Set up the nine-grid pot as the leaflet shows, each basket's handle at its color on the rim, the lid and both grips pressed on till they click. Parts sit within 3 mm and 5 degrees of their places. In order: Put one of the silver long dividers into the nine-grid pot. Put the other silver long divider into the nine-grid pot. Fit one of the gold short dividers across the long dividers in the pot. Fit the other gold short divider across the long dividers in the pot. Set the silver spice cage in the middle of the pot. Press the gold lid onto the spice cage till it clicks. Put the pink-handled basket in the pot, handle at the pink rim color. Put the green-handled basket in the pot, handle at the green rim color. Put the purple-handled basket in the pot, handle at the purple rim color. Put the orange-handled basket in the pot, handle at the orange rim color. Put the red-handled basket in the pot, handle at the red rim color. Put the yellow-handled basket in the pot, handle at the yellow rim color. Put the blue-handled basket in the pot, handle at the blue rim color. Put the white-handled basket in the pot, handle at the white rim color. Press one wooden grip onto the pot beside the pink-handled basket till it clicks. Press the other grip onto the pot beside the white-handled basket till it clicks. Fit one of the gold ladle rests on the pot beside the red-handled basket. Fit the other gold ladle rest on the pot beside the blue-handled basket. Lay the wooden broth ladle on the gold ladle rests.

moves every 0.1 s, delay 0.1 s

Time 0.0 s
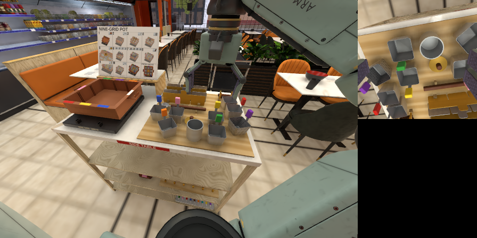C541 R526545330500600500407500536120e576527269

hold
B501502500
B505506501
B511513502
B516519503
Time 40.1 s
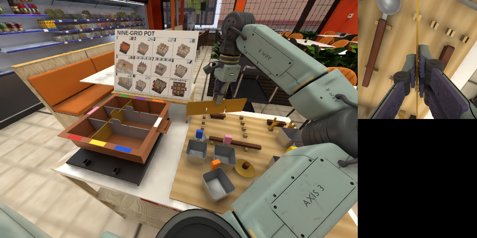C541 R539566357497600496479503598002e578542286

R453481485499485502500
R452484486500485502500e485488511
R452487487500485501500
R451489486500484500500
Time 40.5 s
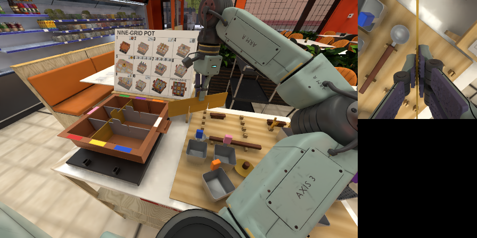C541 R518559351496600495457503590002e572537291

R450491486500484500500
R450492487500484501500
R451493489500483501500
R453495492500483500500
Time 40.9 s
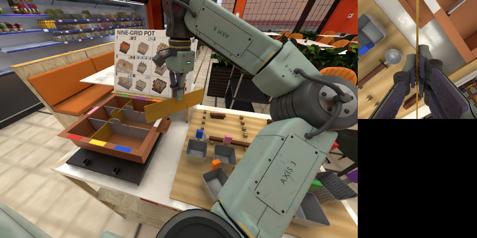C541 R496556345498600494436503576002e562534299

R454497494500483500500
R456498496501483501500
R458498498501483501500
R460499500501482501500
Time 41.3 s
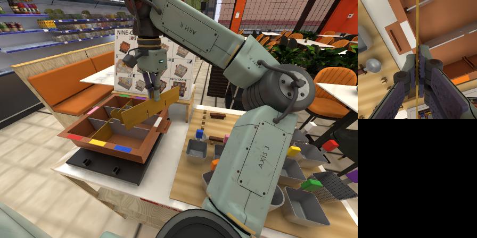C541 R476555343499600494418502557002e549533309

R461501501501482501500
R463502501501483501500
R466504500501483501500e475501512
R473506500500487501500
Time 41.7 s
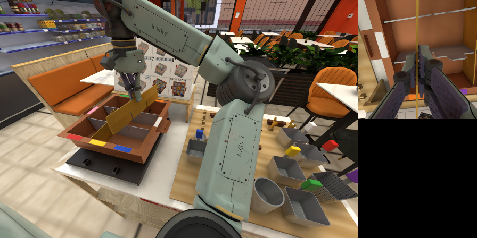C541 R460556343499600495405501533002e536534316

R483507500500492501500
R492505500500495501500
R498501500
hold
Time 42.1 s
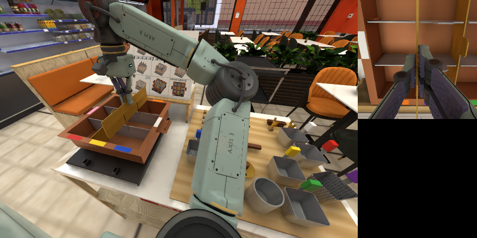C541 R455559343499600495403500525002e533535318

hold
hold
Re502492494
Re503483487
Re503482486
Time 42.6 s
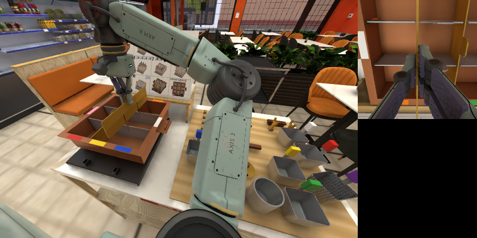C541 R455559343499600495403500525002e534532315

hold
hold
hold
R500502500499500500500
R500507501e502510506
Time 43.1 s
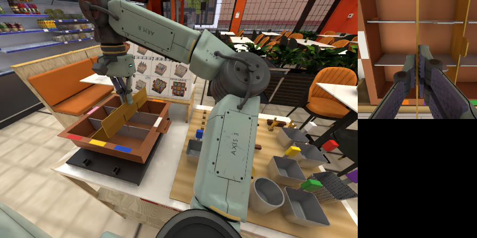C541 R455559343499600495403500525002e534530314

R500511502499500501500e502517511
R501514502e504515509
R500517500501500500500
R499520498503500499500
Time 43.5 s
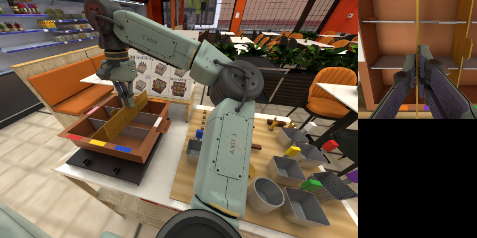C541 R455565344498600494403500525002e536536317

R500525498504500499500
R500526498503500499500
R500523499
R500518500
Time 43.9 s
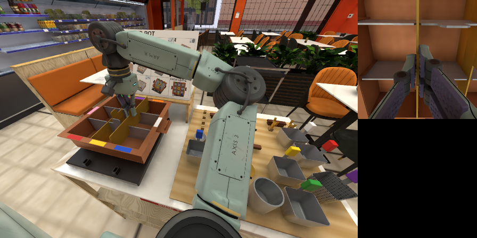C541 R455576343500600499403500525002e539539318

R500513500
R500508500
R500504500
hold
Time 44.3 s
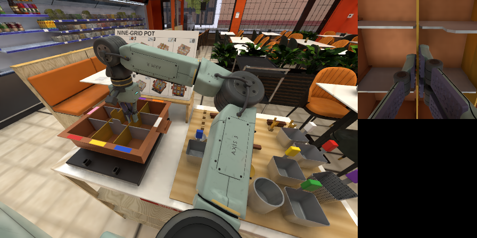C541 R455581343500600499403500525003e540541319

hold
R500499500
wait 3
R500500500500500500510
R500500500500500500508
hold
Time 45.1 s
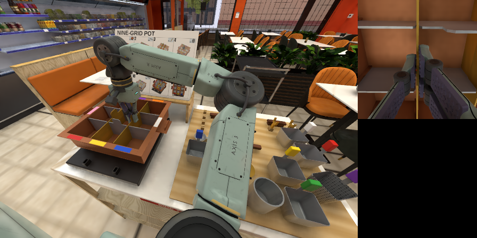C541 R455581343500600499403500525008e539541319

hold
hold
hold
R500492500
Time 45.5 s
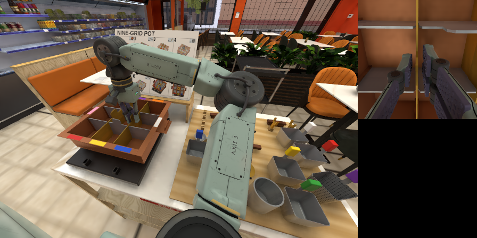C541 R455581343500600499403500525014e539541319

R501482499
R502471497500502500500
R506466494500504500514
R519473485500507501500
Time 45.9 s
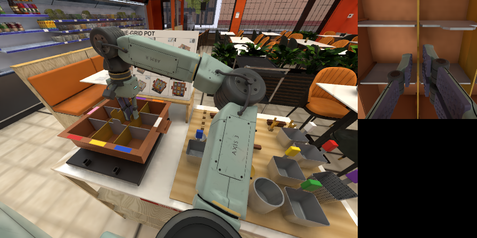C541 R456572342500600499404500527014e539536316

R534483476500510501500
R542492473500510500500
R543499472500509499500
R544502471499509499500
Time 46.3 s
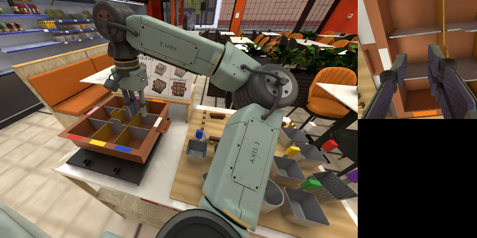C541 R470565332498600500408499539028e555535306

R546503471499509499500e541506468
R545502472499508499500e539507466
R545502471499508499500e537511465
R544503472499508499500e535514464
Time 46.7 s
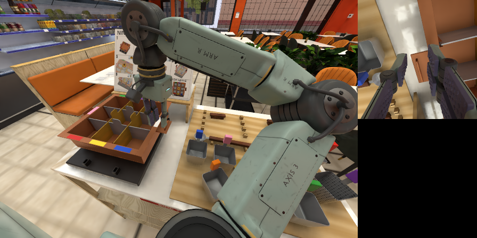C541 R490566320499600500414499551028e572538291

R545503472499509499500e533515461
R545502471499509500500e531515456
R545502471499509500500e528509444
R544503472499508499500e522503434
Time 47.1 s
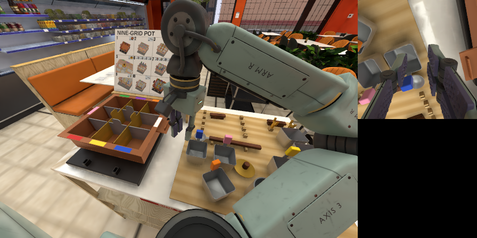C541 R509567307499600500421499562028e586544271

R544503472499508499500e516499423
R545502471500509499500e508497416
R545502471500509499500e501502422
R544503472499508500500e494505425
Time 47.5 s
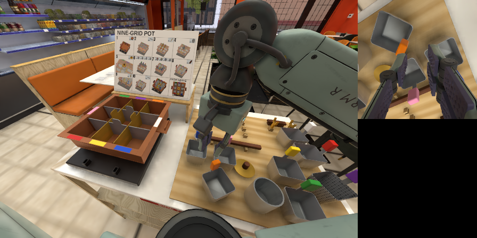C541 R529568295500600501430499572028e591545237

R544503473499508500500e485502426
R544502472500508499500e477500428
R544502472500508499500e471499432
R544503472500509499500e465496439
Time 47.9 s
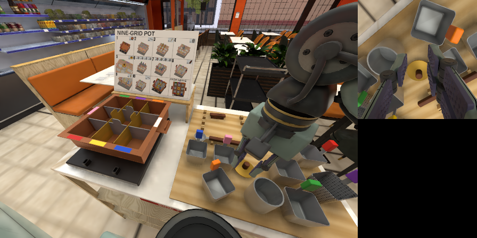C541 R548569283499600500439499580028e582546205

R542505474500508499500e463494449
R532507481500506499500e475499468
R521508488499504499500e485500482
R511506494e491498491
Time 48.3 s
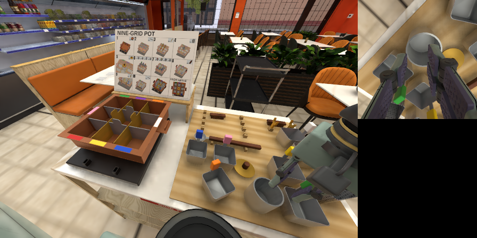C541 R564571273499600501448499586028e570546189

hold
hold
hold
R500511500
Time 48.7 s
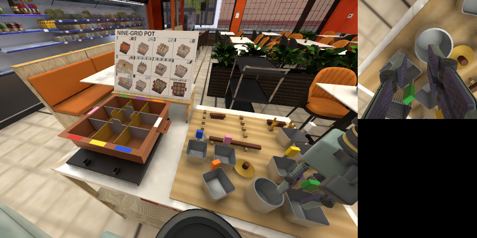C541 R565572272500600500449500586028e569545188

R500523500
R501530501
R501531501e496507491
R500525500e489497490
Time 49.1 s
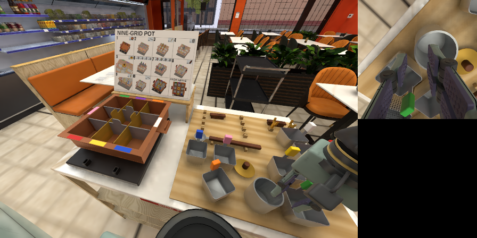C541 R566583272500600500449500586028e570550186

R499515499e490495492
R500508500e495498496
hold
hold
